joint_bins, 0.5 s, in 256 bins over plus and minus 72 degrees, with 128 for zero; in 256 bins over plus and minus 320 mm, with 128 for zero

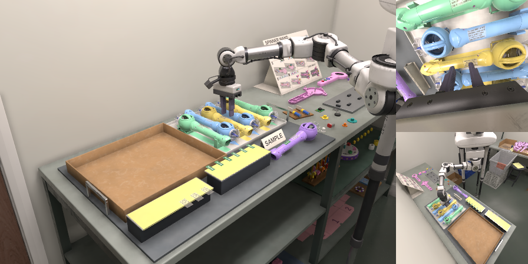R joints 82 100 -98 87 -76 86 -40, 672 -349 95, -5 5 -100, 68 -73 -7, 31. Torso joints 669. Base. Camera 780 923 663, 1 -89 -46, -100 -1 0

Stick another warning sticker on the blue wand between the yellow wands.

125 136 132 166 111 114 171 55 128 128 128 128
